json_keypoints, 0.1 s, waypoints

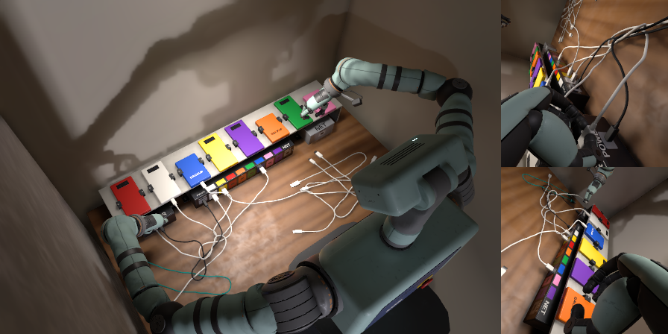R 498 -223 1043, 9 -3 -100, 26 97 0, 10, tips 15 24 90, 14 55 91, 5 37 63. L 506 367 895, 31 0 -95, 1 100 0, 3, tips 16 -28 90, 16 -49 92, 6 -38 52. Base. Camera -86 446 2074, 44 -32 -84, -56 -83 2
{"right": {"points": [487.3, -219.9, 1162.9, 493.9, -237.3, 1043.5, 501.6, -208.7, 1043.4], "thumb": [14.7, 24.0, 90.4], "index": [14.4, 55.3, 91.4], "middle": [5.2, 37.1, 63.0]}, "left": {"points": [469.0, 366.8, 1008.7, 506.1, 378.3, 894.6, 505.9, 355.2, 894.5], "thumb": [15.5, -27.6, 90.5], "index": [15.6, -48.5, 91.7], "middle": [5.6, -38.0, 52.2]}, "base": [0.0, 0.0, 0.000]}

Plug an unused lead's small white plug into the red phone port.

{"right": {"points": [487.0, -220.3, 1162.9, 493.6, -237.9, 1043.5, 501.4, -208.7, 1043.4], "thumb": [14.5, 23.8, 90.1], "index": [14.3, 55.9, 91.3], "middle": [5.2, 37.0, 63.7]}, "left": {"points": [488.0, 382.0, 1009.0, 524.7, 391.7, 894.7, 524.4, 371.7, 894.7], "thumb": [16.2, -33.6, 88.0], "index": [16.5, -42.9, 89.1], "middle": [5.6, -38.0, 52.1]}, "base": [0.1, 0.0, 0.000]}
